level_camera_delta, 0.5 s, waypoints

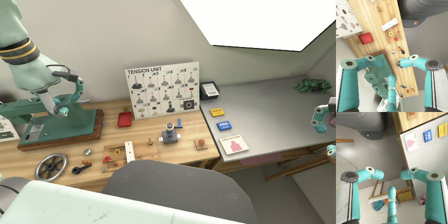R 387 297 141, 0 100 0, 65 0 76, 40, tips 0 -28 133, 24 14 133, -24 14 133. L -300 295 259, -1 100 0, 36 0 -93, 40, tips 0 28 133, 24 -14 133, -24 -14 133. Base. Head 10 52. Camera 692, -1 79 62, 100 1 0

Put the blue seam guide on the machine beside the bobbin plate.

R492498500500500499501t500500500i500499500m500500499 L492502498500500499501t500501500i500500500m500500500 B504488496
